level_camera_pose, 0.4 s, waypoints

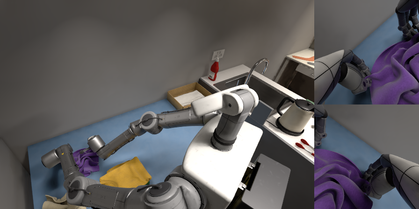R -363 1064 740, -2 100 4, -46 -4 89, 7, tips 17 43 132, 24 65 135, 6 67 134, -11 63 132. L -522 1065 650, -1 100 4, 38 4 -93, 4, tips 18 -46 131, 24 -64 134, 7 -66 134, -11 -64 132. Base. Camera 1081, 4 66 75, 100 -5 0
R409766435498600504454496589007t500500500i500500500m500500500r500500500 L369766412499600504538504407004t500500500i500500500m500500500r500500500 B500500500

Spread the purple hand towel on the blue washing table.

R409767435498600503454496589000t501519493i498487496m500492498r500498500 L370767412499600503538503407000t501485494i499512496m500507498r500502500
